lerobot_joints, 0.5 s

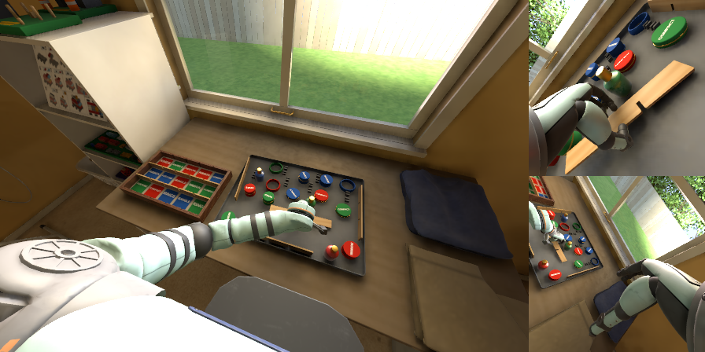R joints 116 133 -87 135 136 -81 29, 298 -365 442, -1 0 -100, 92 39 -1, 81, tips 13 -10 103, 18 89 104, 3 90 105. L joints 32 11 -53 88 23 -94 96, 449 9 20, 0 0 -100, -100 -8 0, 17, tips 14 -19 91, 14 -58 92, 5 -37 53. Torso joints 300. Camera 103 24 664, 60 22 -77, 32 -95 -2
{"right_j1.pos": 116.0, "right_j2.pos": 132.6, "right_j3.pos": -87.4, "right_j4.pos": 135.1, "right_j5.pos": 136.0, "right_j6.pos": -81.4, "right_j7.pos": 28.8, "right_grip.pos": 100, "right_thumb_x.pos": 12.6, "right_thumb_y.pos": -10.4, "right_thumb_z.pos": 103.3, "right_index_x.pos": 17.8, "right_index_y.pos": 89.0, "right_index_z.pos": 104.3, "right_middle_x.pos": 3.4, "right_middle_y.pos": 89.6, "right_middle_z.pos": 105.3, "left_j1.pos": 32.3, "left_j2.pos": 11.3, "left_j3.pos": -53.2, "left_j4.pos": 87.8, "left_j5.pos": 23.4, "left_j6.pos": -93.8, "left_j7.pos": 95.7, "left_grip.pos": 21, "left_thumb_x.pos": 13.7, "left_thumb_y.pos": -18.5, "left_thumb_z.pos": 90.9, "left_index_x.pos": 14.0, "left_index_y.pos": -58.3, "left_index_z.pos": 92.0, "left_middle_x.pos": 5.3, "left_middle_y.pos": -37.4, "left_middle_z.pos": 53.0, "t1.pos": 300.3}

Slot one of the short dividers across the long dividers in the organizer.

{"right_j1.pos": 116.0, "right_j2.pos": 132.6, "right_j3.pos": -87.5, "right_j4.pos": 135.1, "right_j5.pos": 136.0, "right_j6.pos": -81.4, "right_j7.pos": 28.8, "right_grip.pos": 100, "right_thumb_x.pos": 12.6, "right_thumb_y.pos": -10.3, "right_thumb_z.pos": 103.3, "right_index_x.pos": 17.8, "right_index_y.pos": 89.0, "right_index_z.pos": 104.3, "right_middle_x.pos": 3.4, "right_middle_y.pos": 89.6, "right_middle_z.pos": 105.3, "left_j1.pos": 32.0, "left_j2.pos": 11.0, "left_j3.pos": -51.1, "left_j4.pos": 91.1, "left_j5.pos": 25.1, "left_j6.pos": -98.0, "left_j7.pos": 95.0, "left_grip.pos": 2, "left_thumb_x.pos": 13.7, "left_thumb_y.pos": -23.4, "left_thumb_z.pos": 88.9, "left_index_x.pos": 15.1, "left_index_y.pos": -51.3, "left_index_z.pos": 89.6, "left_middle_x.pos": 5.3, "left_middle_y.pos": -37.4, "left_middle_z.pos": 52.9, "t1.pos": 300.3}
